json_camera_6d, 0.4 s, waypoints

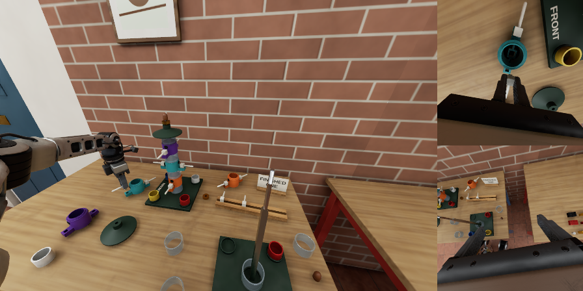R 363 25 97, 3 49 87, 100 3 -5, 110. L -411 169 633, 1 91 43, 75 28 -60, 15. Base. Camera 498, 0 -90 -43
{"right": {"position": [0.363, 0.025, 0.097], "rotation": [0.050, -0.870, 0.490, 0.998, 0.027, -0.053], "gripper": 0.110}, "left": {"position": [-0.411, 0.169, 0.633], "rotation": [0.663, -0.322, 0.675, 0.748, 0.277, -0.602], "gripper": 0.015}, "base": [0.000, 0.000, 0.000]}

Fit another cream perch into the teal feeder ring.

{"right": {"position": [0.363, 0.025, 0.096], "rotation": [0.050, -0.870, 0.490, 0.998, 0.028, -0.053], "gripper": 0.110}, "left": {"position": [-0.416, 0.181, 0.641], "rotation": [0.662, -0.324, 0.675, 0.749, 0.285, -0.598], "gripper": 0.008}, "base": [0.000, 0.000, 0.000]}
